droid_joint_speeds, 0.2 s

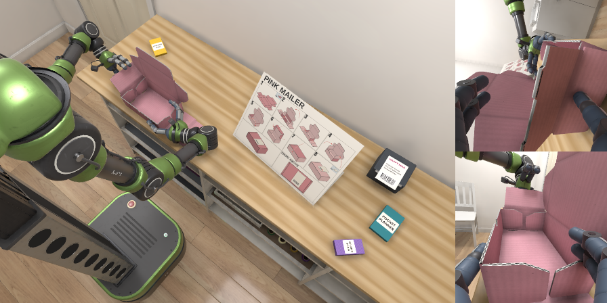R joints -3 9 57 69 -108 -37, 452 30 66, 21 98 -5, 95 -19 23, 103, tips 0 -62 146, 12 56 147, -12 60 146. L joints 29 13 73 37 -110 -111, 476 234 119, 0 -99 -11, -10 11 -99, 109, tips 0 65 146, 12 -62 147, -12 -61 147. Torso joints 728. Base. Camera 57 -640 1117, 36 30 -88, 64 -77 0

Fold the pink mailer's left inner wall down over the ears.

[0.00, 0.00, 0.00, 0.00, 0.00, 0.00, 0.20, 0.000, 0.000, 0.000, 0.000, 0.000, 0.000, 0.000, 0.000, 0.000, -0.05, 0.06, -0.03, -0.10, -0.07, 0.44, 0.14, 0.000, 0.000, 0.000, 0.000, 0.000, 0.000, 0.000, 0.000, 0.000, 0.000, 0.000, 0.000, 0.00]
